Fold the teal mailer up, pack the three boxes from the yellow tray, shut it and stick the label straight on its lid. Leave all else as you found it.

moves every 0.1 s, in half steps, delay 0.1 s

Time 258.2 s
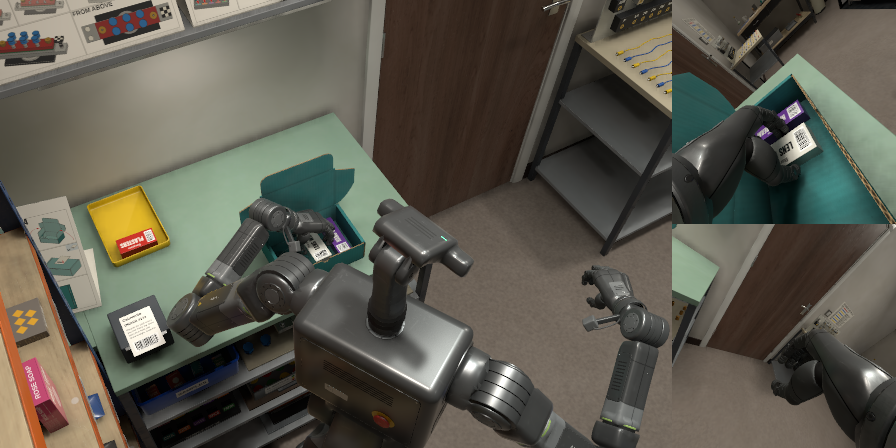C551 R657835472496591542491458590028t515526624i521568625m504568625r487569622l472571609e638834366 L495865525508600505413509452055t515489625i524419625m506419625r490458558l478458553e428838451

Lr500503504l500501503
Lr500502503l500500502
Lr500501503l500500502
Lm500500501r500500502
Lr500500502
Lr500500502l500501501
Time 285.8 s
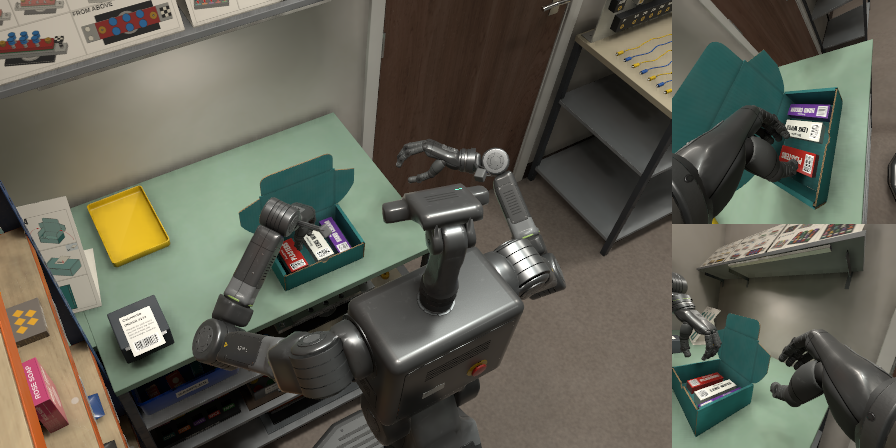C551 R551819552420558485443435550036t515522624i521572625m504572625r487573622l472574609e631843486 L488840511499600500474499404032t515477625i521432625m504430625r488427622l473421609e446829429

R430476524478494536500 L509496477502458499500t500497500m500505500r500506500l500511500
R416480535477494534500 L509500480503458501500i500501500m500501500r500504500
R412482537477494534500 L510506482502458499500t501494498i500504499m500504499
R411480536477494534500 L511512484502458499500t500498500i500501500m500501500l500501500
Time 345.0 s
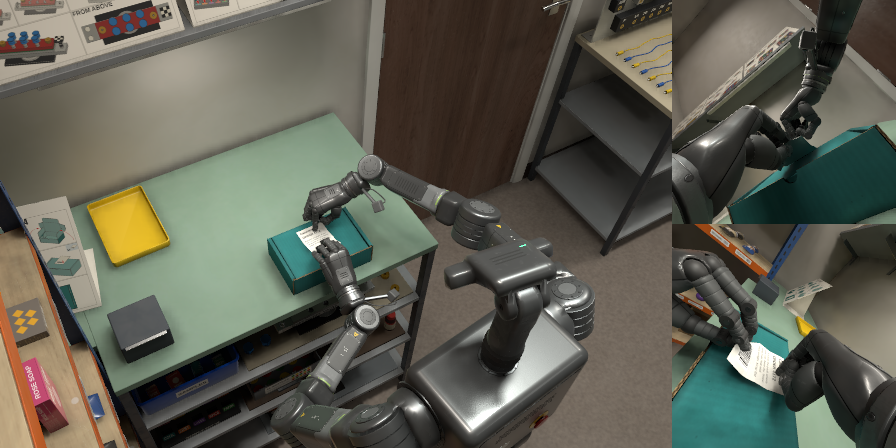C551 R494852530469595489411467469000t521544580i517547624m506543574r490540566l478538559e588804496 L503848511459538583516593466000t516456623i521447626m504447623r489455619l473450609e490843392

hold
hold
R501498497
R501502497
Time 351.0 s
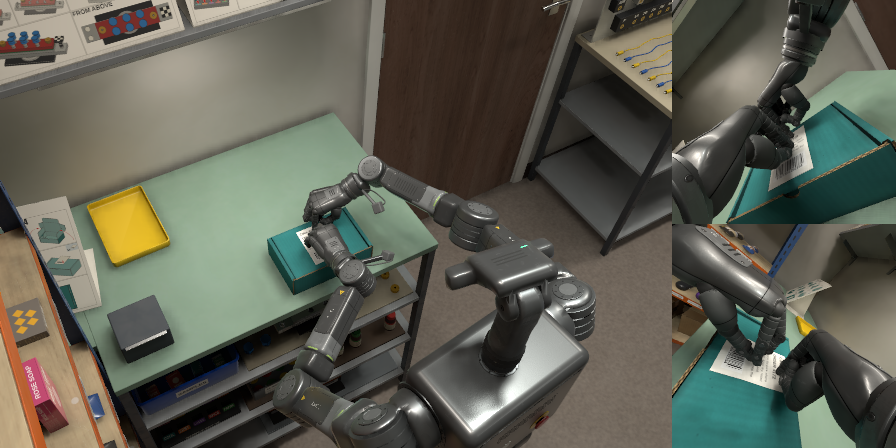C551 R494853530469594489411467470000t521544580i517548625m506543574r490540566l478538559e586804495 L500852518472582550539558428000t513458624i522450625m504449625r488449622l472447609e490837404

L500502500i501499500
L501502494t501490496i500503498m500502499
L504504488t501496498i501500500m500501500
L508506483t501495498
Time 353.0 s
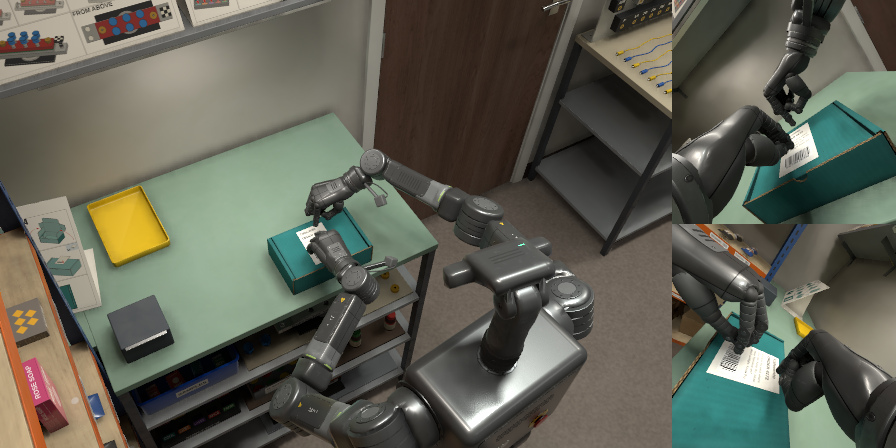C551 R498844533469595489410468469000t521544580i517550625m506543574r490540566l478538559e593802499 L499845510472582550540557428000t512455622i522446625m504441626r487445623l471444610e486838398

R569420529 L439420456t502527501i501481501m500486499r501483500l501479499e441470474
R579436535i500499500 L427436449i500489500m500490499r501492498l502491499e441474460
R585446536 L421448444t500505500i499495499m500498498r501496499l501494499e440474448
R592454536 L416454440i499498499r500497499e441474441
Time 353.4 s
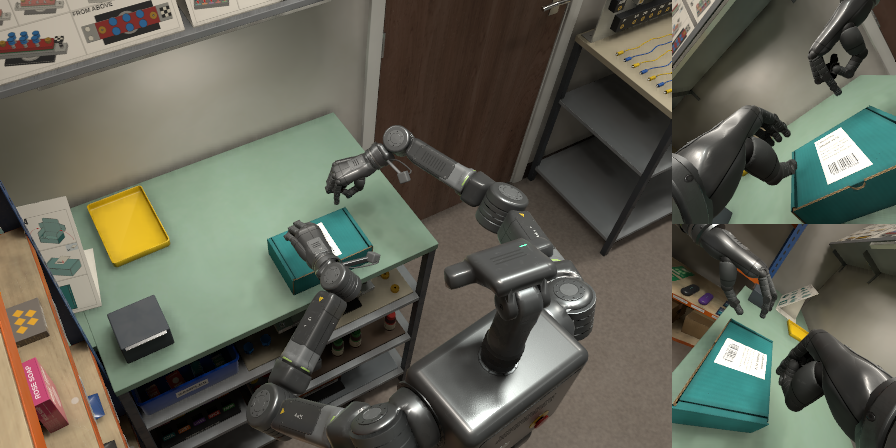C551 R513831539469595490410468470000t521544580i517548625m506543574r490540566l478538559e605797503 L486832501472582550539557428040t514481623i523426626m504426626r488427622l472425609e475832391

R583458530 L428458444e448474445
R554472518 L455472463t501499501i499500500
R520488506 Li499500500
hold
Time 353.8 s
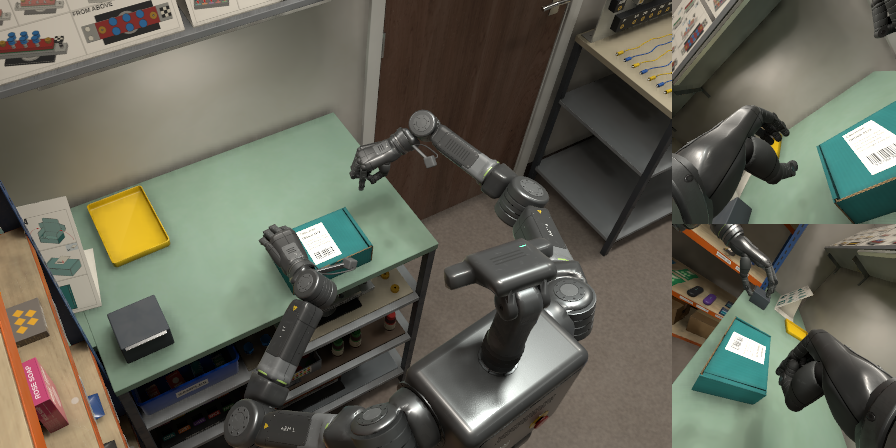C551 R524825544469594489411467470000t521544580i517547624m506543574r490540566l478538559e613795505 L476826494472582550539557428040t515481625i521425626m504426625r488425622l472423609e468829384

hold
hold
Rt500500504i499505502m500500502
Rt499496522i499522504m499502515r500498508l500499503
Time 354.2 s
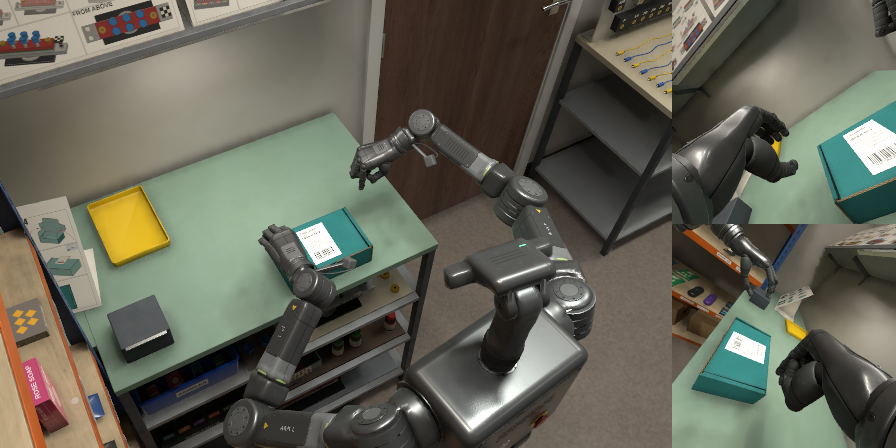C551 R524825544469595489411467469000t521544581i517548625m506543575r490540566l478538559e613794505 L476826494472582550539557428040t515480625i521425626m504426625r488425622l472423609e468829384

Rt496476541i500541504m498516537r499505532l501497518
Rt495452539i501547500m498547547r498536553l498516542
R501498497t496448522i504539497m499558535r494564546l494551545
Rt498467504i504525495m500541515r497554525l494564526
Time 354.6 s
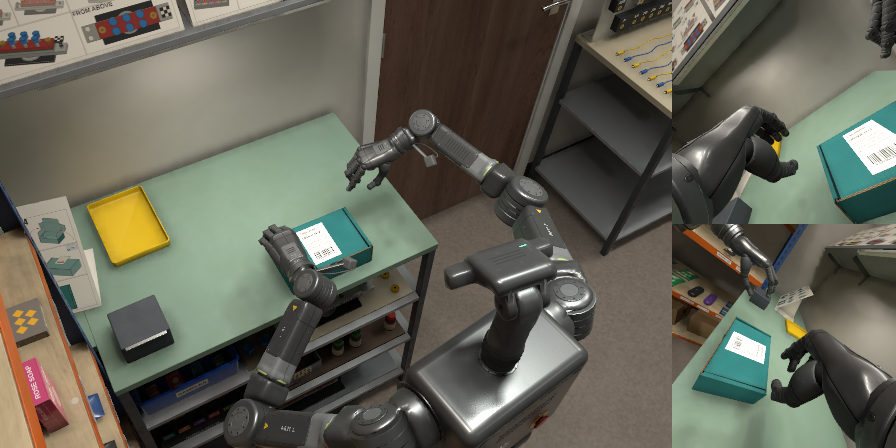C551 R524826544469595489411467470069t516504626i518593628m504582624r486569619l476551602e613794505 L476826494472582550539557428040t515480625i521425626m504426625r488425622l472423609e468829384

Rt499484498m500522501r501535503l496551502
Rm500510499r502514498l499524492
hold
Rr501504499l500504498
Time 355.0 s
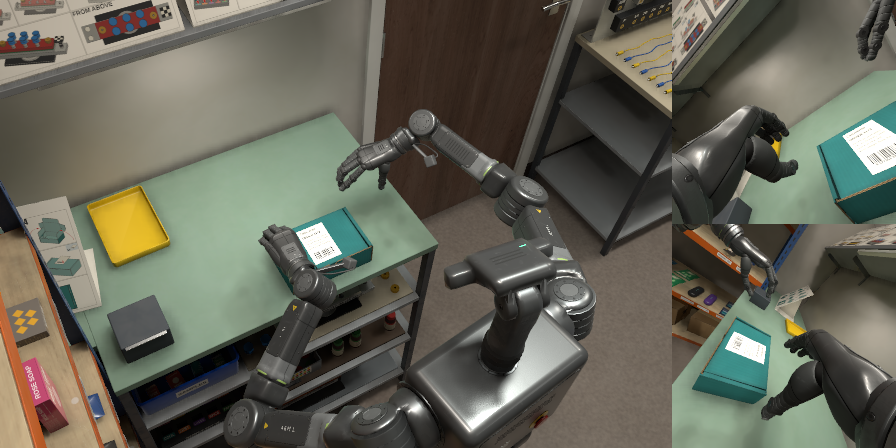C551 R524825544469595489411467469096t515489623i521604625m504606625r487606622l472603603e613794505 L476826494472582550539557428040t515480625i521425626m504426625r488425622l472423609e468829384

Rt500499500
hold
hold
hold
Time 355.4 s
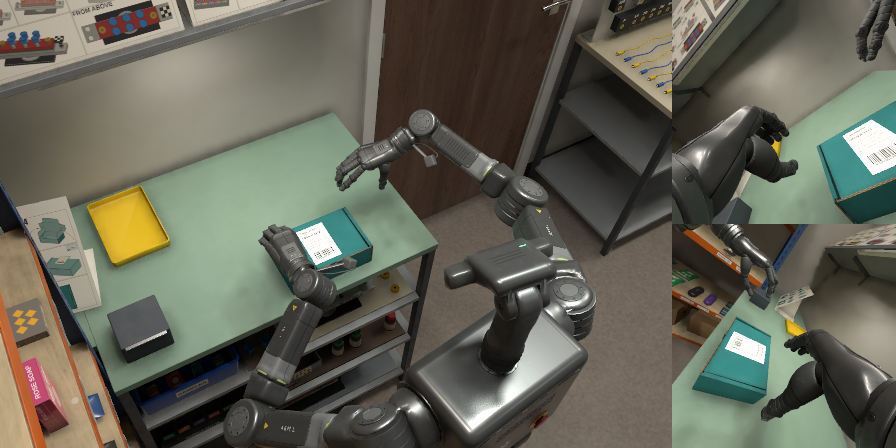C551 R524826544469595489411467470096t515488623i521604625m504606625r487607622l472604602e613794505 L476826494472582550539557428040t515480625i521425626m504426625r488425622l472423609e468829384

hold
hold
hold
hold
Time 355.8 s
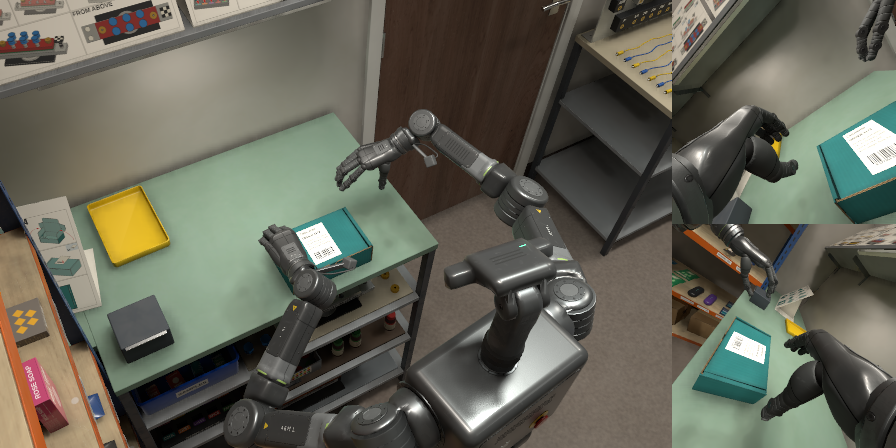C551 R524826544469595489411467470096t515488623i521604625m504606625r487607622l472604602e613794505 L476826494472582550539557428040t515480625i521425626m504426625r488425622l472423609e468829384

hold
hold
hold
hold
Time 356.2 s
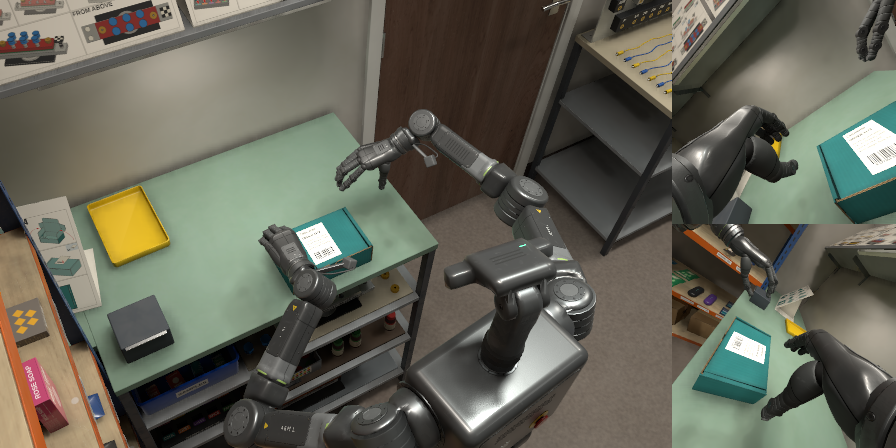C551 R524826544469595489411467470096t515488623i521604625m504606625r487607622l472604602e613794505 L476826494472582550539557428040t515480625i521425626m504426625r488425622l472423609e468829384

done
